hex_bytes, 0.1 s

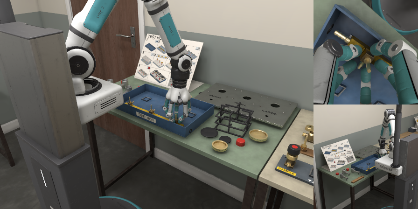R 73 579 954, -7 99 -9, -56 4 83, 31, tips 0 -23 146, 24 -8 147, 14 19 146, -14 19 146, -23 -7 146. Base. Camera 632, -1 47 88, 100 3 0

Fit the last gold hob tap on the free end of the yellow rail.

80780E757800800800CDB8008008007E9807803800800800800800800800800800800800800
